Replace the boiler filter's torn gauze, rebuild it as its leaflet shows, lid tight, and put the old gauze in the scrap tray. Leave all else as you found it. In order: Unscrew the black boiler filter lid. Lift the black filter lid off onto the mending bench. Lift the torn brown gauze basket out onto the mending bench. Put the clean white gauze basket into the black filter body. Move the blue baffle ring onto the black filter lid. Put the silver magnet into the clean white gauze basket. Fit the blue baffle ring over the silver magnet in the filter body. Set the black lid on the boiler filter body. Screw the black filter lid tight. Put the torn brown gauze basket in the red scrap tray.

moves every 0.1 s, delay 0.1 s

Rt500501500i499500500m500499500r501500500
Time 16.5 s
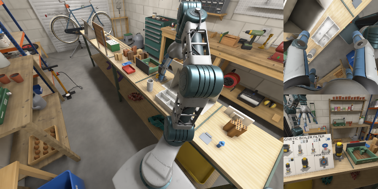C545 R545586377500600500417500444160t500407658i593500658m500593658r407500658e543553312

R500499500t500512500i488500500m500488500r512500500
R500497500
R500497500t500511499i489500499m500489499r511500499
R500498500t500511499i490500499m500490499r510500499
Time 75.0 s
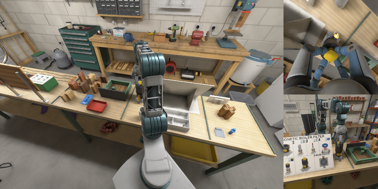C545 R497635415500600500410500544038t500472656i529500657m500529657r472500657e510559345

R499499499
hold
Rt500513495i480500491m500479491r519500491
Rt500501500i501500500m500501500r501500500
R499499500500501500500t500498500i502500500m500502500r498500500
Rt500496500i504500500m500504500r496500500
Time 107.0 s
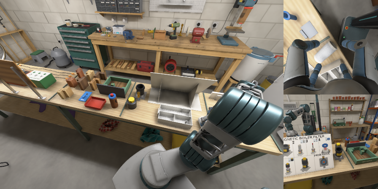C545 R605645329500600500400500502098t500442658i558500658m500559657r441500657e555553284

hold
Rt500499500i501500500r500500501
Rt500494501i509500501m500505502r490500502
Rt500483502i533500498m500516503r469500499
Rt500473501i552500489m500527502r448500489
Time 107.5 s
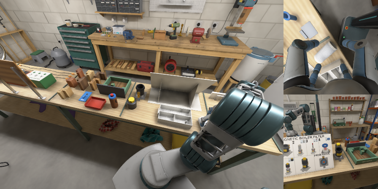C545 R605645329500600500400500502105t500438658i563500658m500562658r436500658e556553283

Rt500474499i549500485m500527499r452500485
Ri535500483m500520497r466500484
Rt500491498i518500488r481500487
Ri510500492m500505499r489500492
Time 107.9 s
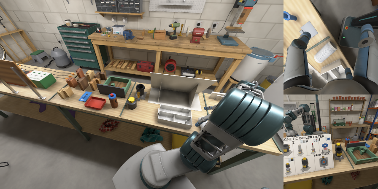C545 R605645329500600500400500502160t500409658i617500644m500590658r384500645e556553283

hold
R500502500t500506500m500494500
R499510500t500512500m500488500
R499517499t500512500m500489500
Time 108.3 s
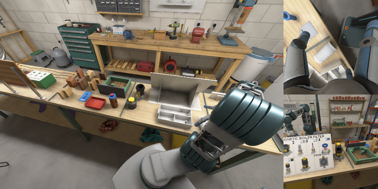C545 R605646329500600500400500502160t500411658i624500638m500590658r376500638e556553283

R500513499t500511500m500489500
R500505499t500511500m500489500
Rt500511500m500489500
Rt500511500m500489500
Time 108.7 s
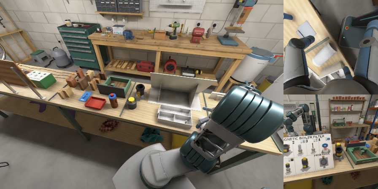C545 R605650329500600500400500502131t500426658i624500638m500576658r376500638e557553285

Rt500511500m500489500
Rt500511500m500489500
Rt500511500m500489500
Rt500511500m500489500
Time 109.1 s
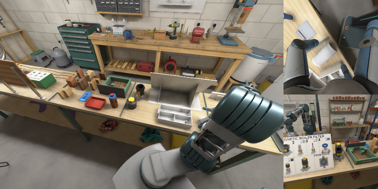C545 R605650329500600500400500502104t500440658i624500638m500563658r376500638e557553284

Rt500512500m500489500
Rt500506500m500488500
Rt500505500m500494500
Rt500504500m500494500
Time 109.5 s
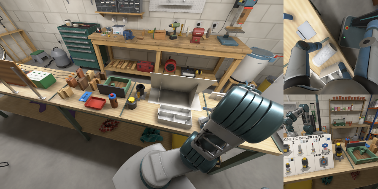C545 R605650329500600500400500502080t500451658i624500638m500550658r376500638e557553284

Rt500504499m500496499
Rt500507498i498500502m500489497r502500502
Rt500501500i499500500m500498500r501500500
Rt500498500i500500499
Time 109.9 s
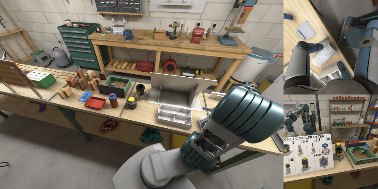C545 R605650329500600500400500502066t500458657i623500639m500543657r377500639e557553284

R500504500t500497501i501500499m500503501r499500499
R500512500
R500519500
R500521500
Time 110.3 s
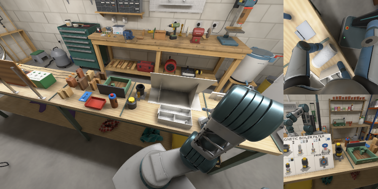C545 R605653329500600500400500502071t500455658i624500638m500545658r376500638e558553285

R500520500
R500521500
R500517500
hold
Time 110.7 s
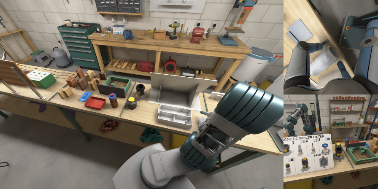C545 R605662329500600500400500502071t500455658i624500638m500545658r376500638e562553289

R499502500
hold
hold
Rt500505500m500495500
hold
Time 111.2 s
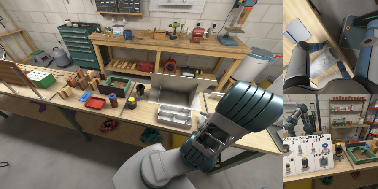C545 R605663329500600500400500502071t500455658i624500638m500545658r376500638e563553290

Rt500505500m500495500
Rt500505500m500495500
Rt500505500m500495500
Rt500505500m500495500
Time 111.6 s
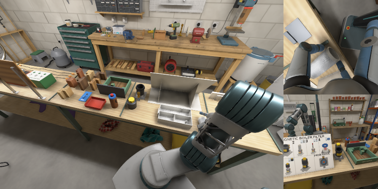C545 R605663329500600500400500502059t500461658i624500638m500539657r376500638e563553290

Rt500505500m500495500
Rt500505500m500495500
Rt500501499m500498499
Rt500502499i497500503m500496499r503500503
Ri495500505r504500504
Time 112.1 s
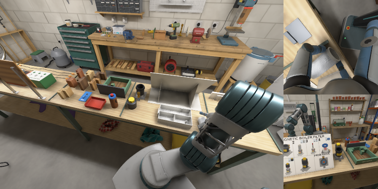C545 R605663329500600500400500502050t500466658i624500638m500535658r376500638e563553290

Rm500496499r504500504
Ri498500502r502500502
hold
hold
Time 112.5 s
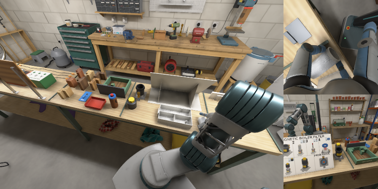C545 R605663329500600500400500502050t500466657i620500642m500535658r380500642e563553290

R500492503
R501484506
R500481508
R500483510
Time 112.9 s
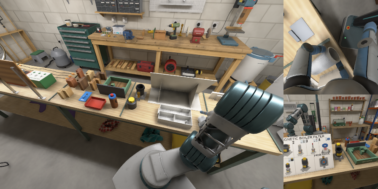C545 R605659330500600500400500502050t500466657i620500642m500535658r380500642e562553290

R500484512
R500484513
R500486514
R500487515
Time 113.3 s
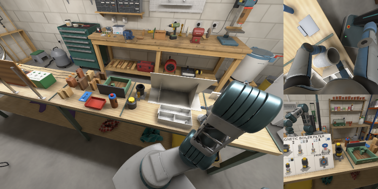C545 R605652335500600500400500502050t500466657i620500642m500535658r380500642e560553290

R501489517
R501490517
R500491518
R500493519
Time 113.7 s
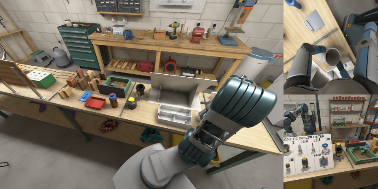C545 R605648342500600500400500502050t500466657i620500642m500535658r380500642e560553293

R500495519
R501497520
R501498520
R500499520
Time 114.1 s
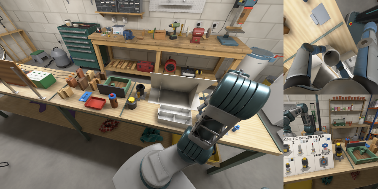C545 R605646351500600500400500502049t500466657i620500642m500535658r380500642e562553298

R500501520
R500503518
R500502511
R500501504
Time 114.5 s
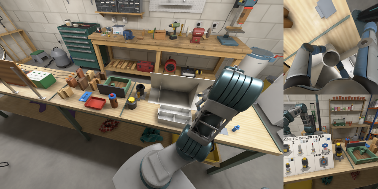C545 R605646358500600500400500502049t500466657i620500642m500534658r380500642e564554305

hold
hold
hold
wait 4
R499497497
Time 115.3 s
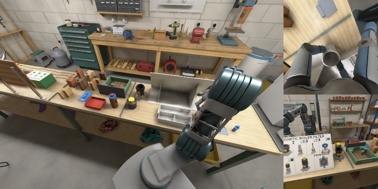C545 R605646359500600500400500502049t500466657i620500642m500534658r380500642e564554306

R499494493
R498495487
R496498481
R495501478
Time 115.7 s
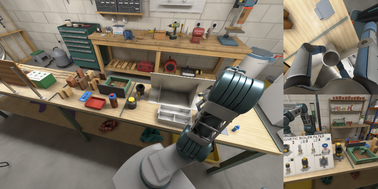C545 R605645355500600500400500502049t500466657i620500642m500535658r380500642e563554303

R496501478
R496500479
R496500480
R497500487
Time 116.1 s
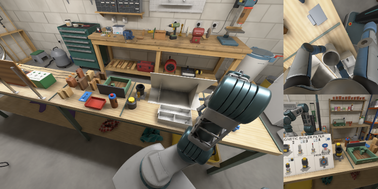C545 R603645346500600501400500502049t500466657i620500642m500535658r380500642e559553295

R499500495
hold
R500500500
hold
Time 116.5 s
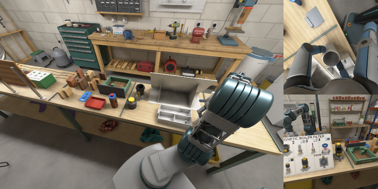C545 R602645343500600501400500502049t500466657i620500642m500535658r380500642e558553293

hold
hold
hold
hold
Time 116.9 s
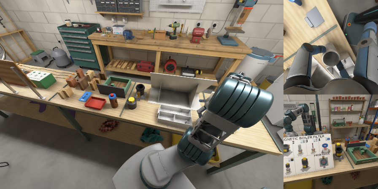C545 R602645343500600500400500502049t500466657i620500642m500535658r380500642e558553293

hold
R500501501
R500503502
R500503504
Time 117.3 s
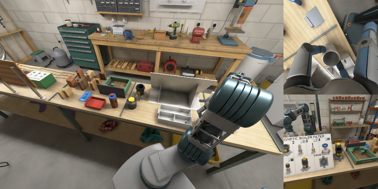C545 R602645344500600500400500502049t500466657i620500642m500535658r380500642e558553293

R500502506
R500501507
R500501507
hold
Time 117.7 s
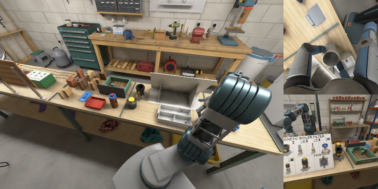C545 R602646346500600500400500502049t500466657i620500642m500535658r380500642e559553295

R500500502
hold
hold
hold
hold
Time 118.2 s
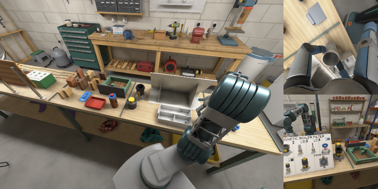C545 R602646347500600500400500502049t500466657i620500642m500535658r380500642e559553296

hold
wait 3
Rt500500501i499500501m500498499r502500501
Rt500490503i493500505m500512504r507500505
Rt500468505i484500510m500531505r516500510
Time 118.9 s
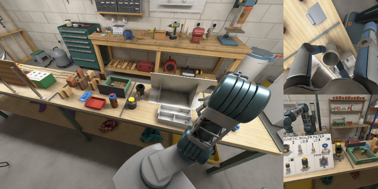C545 R602646347500600500400500502050t500465658i619500642m500535658r381500643e559553296

Rt500449501i479500513m500552502r521500513
Rt500455497i481500510m500543498r520500511
Rt500472494m500527495
Ri493500503m500515495
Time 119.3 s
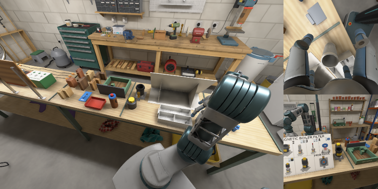C545 R602646347500600500400500502150t500414660i598500656m500582661r402500656e559553296

hold
hold
R499496504500506500500t500511500i489500500m500490499r511500500
R498492507500514500500t500513500i488500500m500488500r512500500
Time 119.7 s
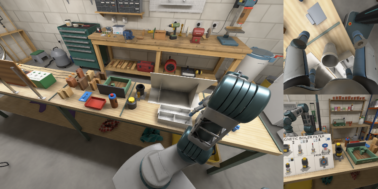C545 R602646347500600500400500502160t500407657i594500657m500592658r406500657e559553296

R498494506500523500500t500512500i489500500m500489500r511500500
R498498502500529500500t500512500i489500500m500489500r511500500e498500502
R499500500500531500500t500512500i489500500m500489500r511500500
R500500500500532500500t500512500i489500500m500489500r511500500
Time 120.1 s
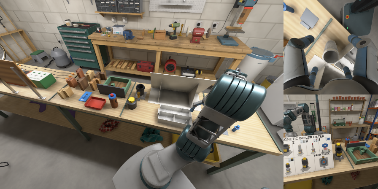C545 R602644349500600501407500538133t500425658i578500658m500577658r422500658e558553297

R500500500500532500500t500512500i489500500m500489500r511500500
R500500500500532501500t500512500i489500500m500489500r511500500
R500500500500532501500t500512500i489500500m500489500r511500500
R500500500500532500500t500512500i489500500m500489500r511500500
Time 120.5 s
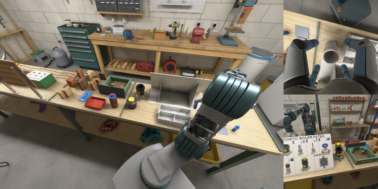C545 R602644349500600501435499576104t500441658i565500658m500564658r435500658e557553299

R500500500500532500500t500512500i489500500m500489500r511500500
R500500500500532500500t500505500i488500500m500488500r511500500
R500500500499532500500t500505500i488500500m500489500r512500500
R499500501499532500500t500503499i497500499m500497499r503500499
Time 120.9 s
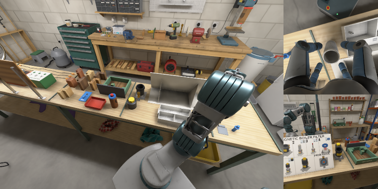C545 R602644349500600501476499597080t500452658i552500658m500551658r448500658e554553301

R500500500500532500500t500505499i498500499m500498499r502500499
R500500500500532500500t500501499i497500499m500497499r503500499
R500500500500532500500t500501500i495500499m500495499r505500499
R500500500500530500500t500499500i496500500m500497500r504500500e498500502
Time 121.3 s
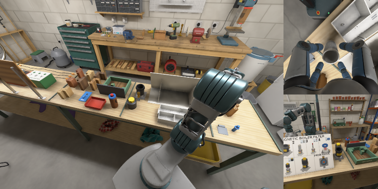C545 R602644349500600500523500597071t500456657i547500657m500546657r452500657e552553303

R500500500500519500500t500501500i498500500r502500500
Rt500499501i501500501m500501501r499500501
R500500500500501500500t500501500i498500500m500498500r502500500
hold
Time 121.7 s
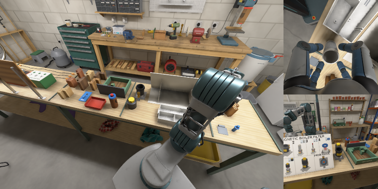C545 R602644349500600500544500590070t500456657i545500657m500545657r455500657e552553304

Rt500500501i499500500m500500501r501500500
Rt500499500m500501500
R501500502t500499500
hold
Ri501500500
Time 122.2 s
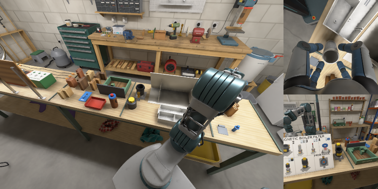C545 R602644349500600500544500590070t500455657i544500657m500544657r456500657e552553304

R500499500
hold
hold
Rt500504500i496500500m500496500r504500500
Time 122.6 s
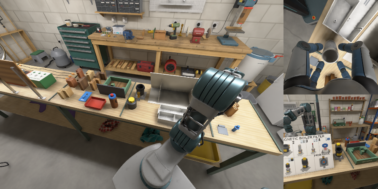C545 R602644349500600500544500590070t500455657i544500657m500544657r456500657e552553304

hold
Rt500504500i496500500m500496500r504500500
Rt500504500i496500500m500496500r504500500
Rt500504500i496500500m500496500r504500500
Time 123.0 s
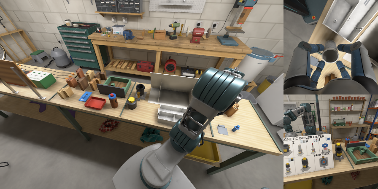C545 R602644349500600500544500590062t500460657i541500657m500540657r460500657e552553304

Rt500504500i496500500m500496500r504500500
Rt500504500i496500500m500496500r504500500
Rt500504500i496500500m500496500r504500500
Rt500504500i496500500m500496500r504500500
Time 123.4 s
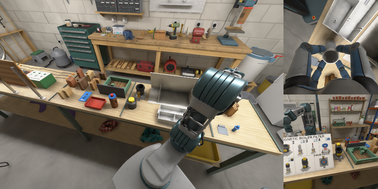C545 R602644349500600500544500590052t500465657i536500657m500536657r464500657e552553304

Rt500499500i496500500m500496500r504500500
Rt500502499i497500499m500497499r503500499
Rt500506498i491500497m500492497r509500497
Rt500510497i486500495m500486495r514500495
Rt500510497i485500495m500485495r515500495
Rm500486495
Ri486500495
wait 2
R500498500
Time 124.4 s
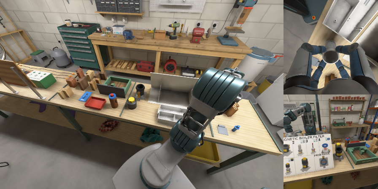C545 R602644349500600500544500590047t500467657i534500657m500533657r467500657e552553304

R500491500e500491500
R500482500e500482500
R500478500e500477500
R500480500e501479500
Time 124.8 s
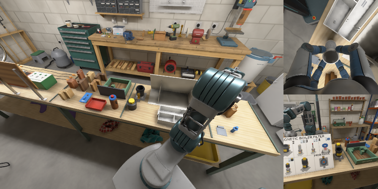C545 R602644349500600500544500590047t500467657i534500657m500533657r467500657e552554304

R500486500e501484500
R500493500
hold
hold
